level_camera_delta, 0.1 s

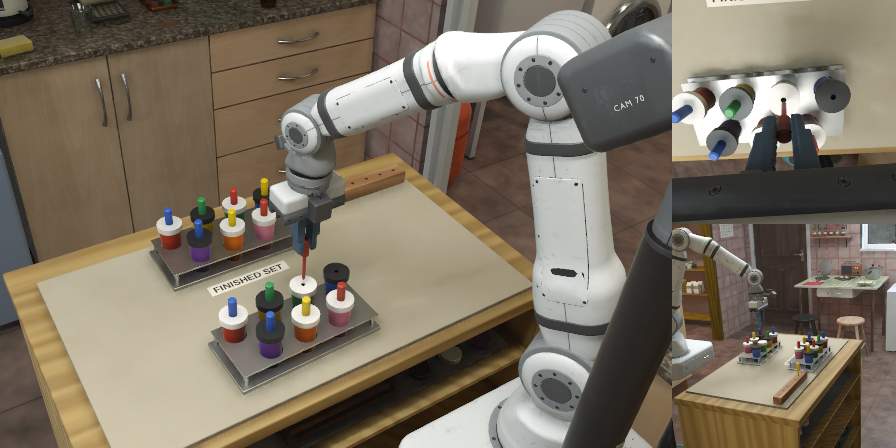R -17 733 907, -3 100 4, 83 0 56, 13. Base. Camera 1815, 3 61 79, 100 -5 0

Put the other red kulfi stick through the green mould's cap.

R501511499500500499487 B500500500
